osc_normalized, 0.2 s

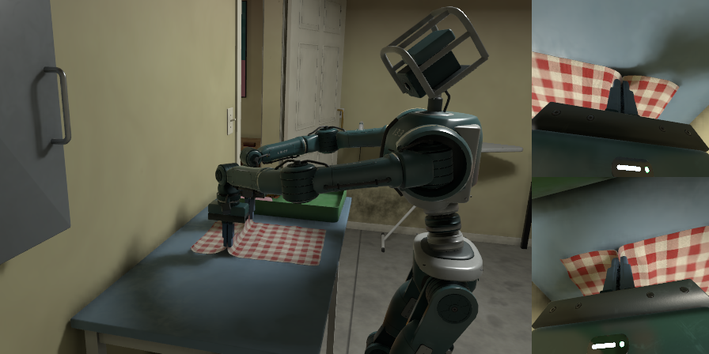R 587 -127 37, 1 1 -100, -100 -2 -1, 3. L 582 130 38, 1 0 -100, 100 1 1, 2. Base. Camera 188 1324 561, 22 -94 -25, -97 -23 2

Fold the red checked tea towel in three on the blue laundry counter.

[-0.107, -0.007, 0.208, 0.007, -0.028, 0.001, 0.90, -0.111, 0.004, 0.209, 0.000, -0.025, 0.001, 0.97, 0.000, 0.000, 0.000]
